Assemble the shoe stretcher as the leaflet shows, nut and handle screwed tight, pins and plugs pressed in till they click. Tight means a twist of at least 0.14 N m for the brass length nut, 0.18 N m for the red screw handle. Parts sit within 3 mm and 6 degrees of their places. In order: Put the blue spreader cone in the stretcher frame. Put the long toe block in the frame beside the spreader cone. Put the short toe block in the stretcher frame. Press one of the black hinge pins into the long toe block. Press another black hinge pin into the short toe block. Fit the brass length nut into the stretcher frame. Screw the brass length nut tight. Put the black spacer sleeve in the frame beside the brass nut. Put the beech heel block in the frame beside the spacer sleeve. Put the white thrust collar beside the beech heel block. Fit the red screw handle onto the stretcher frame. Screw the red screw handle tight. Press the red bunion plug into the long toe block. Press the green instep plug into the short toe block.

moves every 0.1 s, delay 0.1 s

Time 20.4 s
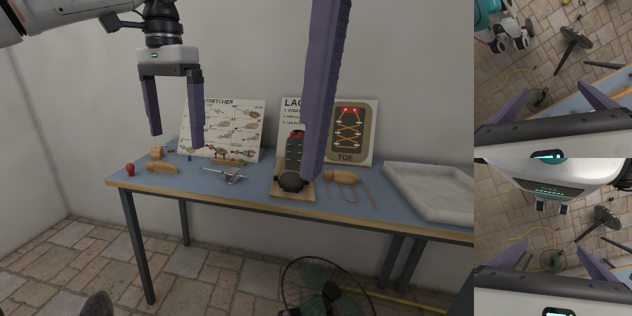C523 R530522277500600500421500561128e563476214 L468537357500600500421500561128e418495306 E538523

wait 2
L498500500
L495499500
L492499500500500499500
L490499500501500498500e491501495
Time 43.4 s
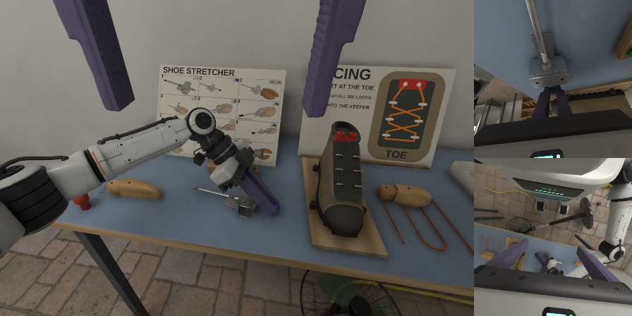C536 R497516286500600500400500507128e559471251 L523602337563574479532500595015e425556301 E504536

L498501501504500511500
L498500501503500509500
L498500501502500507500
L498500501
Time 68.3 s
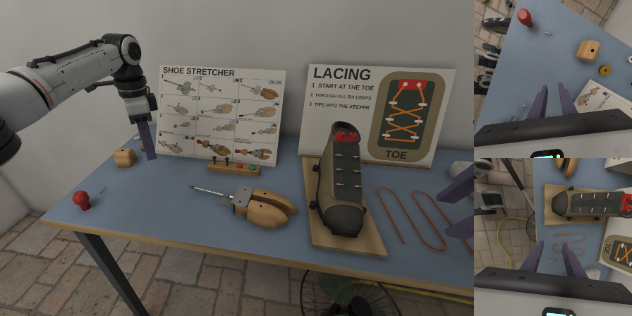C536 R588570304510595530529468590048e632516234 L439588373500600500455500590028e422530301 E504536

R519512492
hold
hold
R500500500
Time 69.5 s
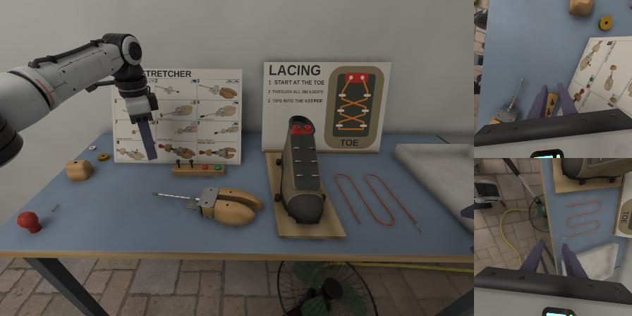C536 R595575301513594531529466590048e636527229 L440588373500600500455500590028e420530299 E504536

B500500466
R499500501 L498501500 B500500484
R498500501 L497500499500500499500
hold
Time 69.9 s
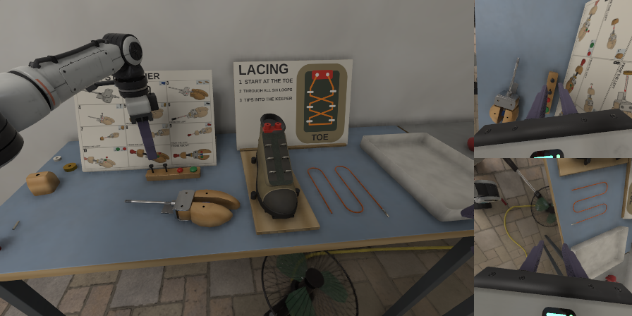C536 R595575301513594532529466590048e637527226 L439587373499600500455500590028e422530301 E504536

hold
hold
hold
hold
L499510499
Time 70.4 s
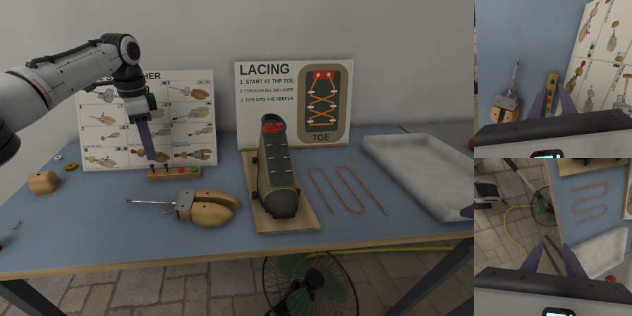C536 R595575301513594532529466590048e637527226 L439588373500600500456500590028e421530300 E504536

L498518498500499500500
L497518498
L498513498
L500509499
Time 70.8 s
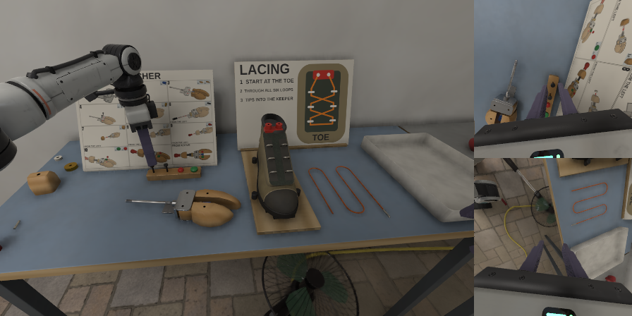C536 R595575301513594531529466590048e637527226 L438593372500600500455500589028e419533300 E504536

L500507500
L500505500
hold
hold
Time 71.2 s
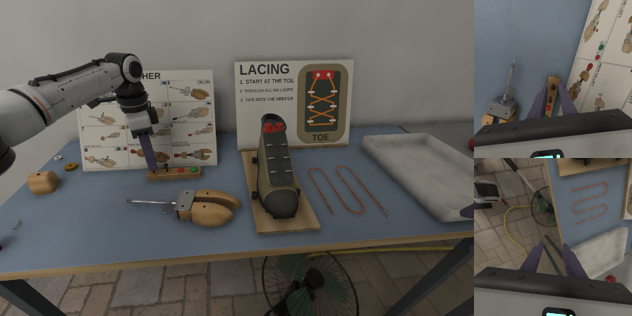C536 R595575301513594531529466590048e637527226 L438597372500600500455500589028e418535300 E504536

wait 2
L500499500500500500472
hold
L500500500
hold
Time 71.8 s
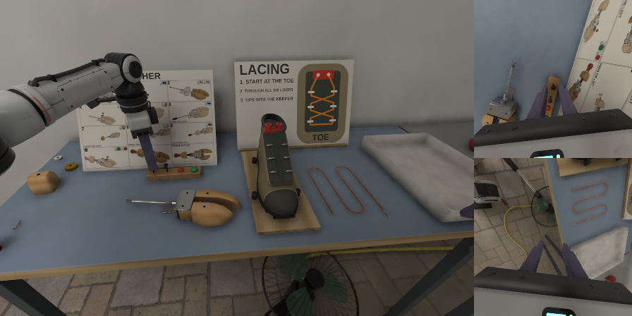C536 R595575301513594532529466590048e637527226 L438596372500600500455500589028e417535300 E504536

hold
hold
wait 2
L500495500
L500486500
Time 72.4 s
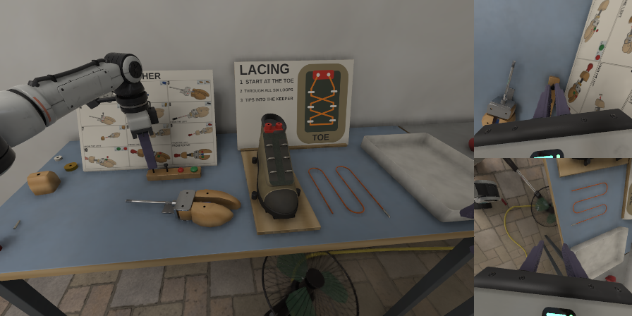C536 R595575301513594532529466590048e637527226 L438596372500600500455500589011e417535300 E504536

L502477499500501500500
L505472496500504500500
L509467492500508500500
L515462487500513500500
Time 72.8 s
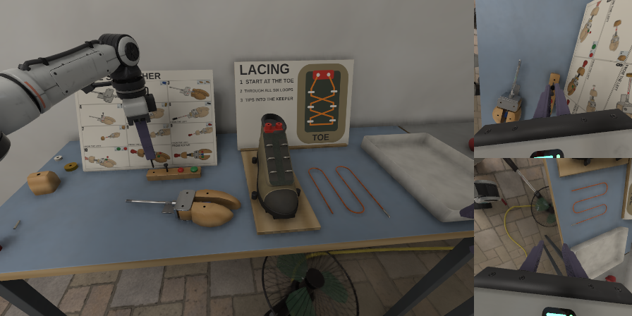C536 R595575301513594531529466590048e637527226 L440586371500600500459500591011e418531300 E504536

L524467479500515500500e494482495
L533481471499515500500e490489494
L540493466499516500500e491495496
L543498464499516500500
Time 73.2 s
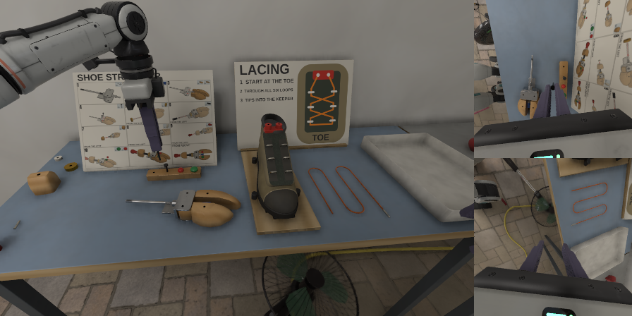C536 R595575301513594532529466590048e637527226 L452574361500600501480499598011e415525297 E504536

L540506466499515500500
L534519471499514499500
L524525480499511499500
L512524489499506499500
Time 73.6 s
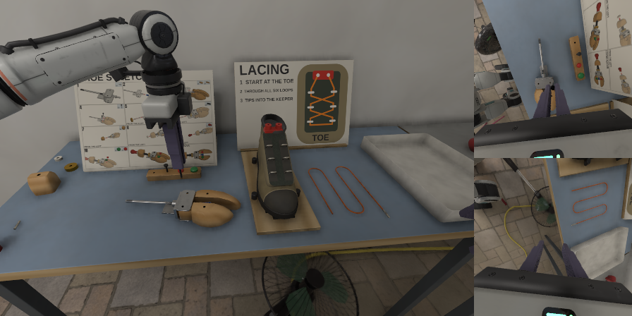C536 R595575301513594531529466590048e637527226 L468579347499600501503499600011e414526297 E504536

L505516496
L501508499
hold
hold
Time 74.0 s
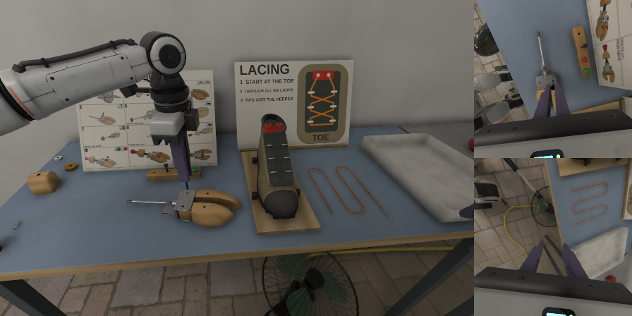C536 R595575301513594531529466590048e637527226 L470585345500600500506500600011e413530298 E504536

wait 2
L499506501
L498512501
L498512500
L499508500
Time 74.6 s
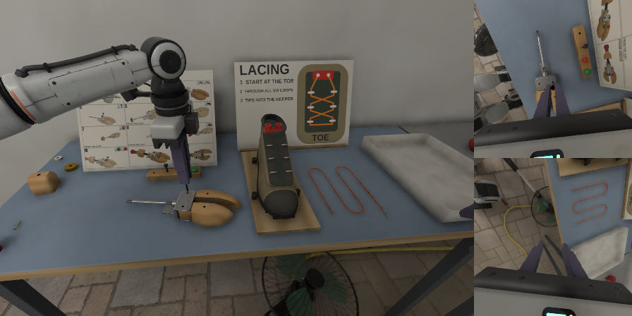C536 R595575301513594532529466590048e637527226 L469587346500600500506500600011e412531298 E504536

L500505500
Le499497499
hold
hold
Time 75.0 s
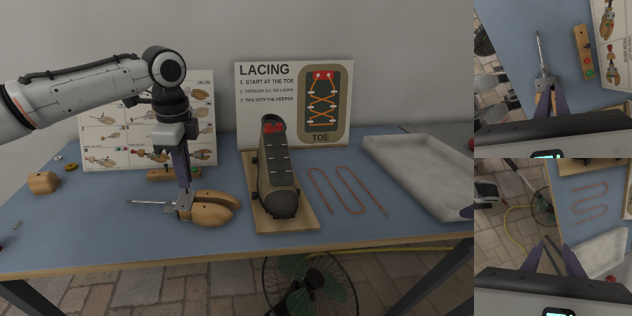C536 R595575301513594531529466590048e637527226 L469590346500600500506500600011e412532297 E504536

hold
L500507500
L500514500500499500500
L500516500
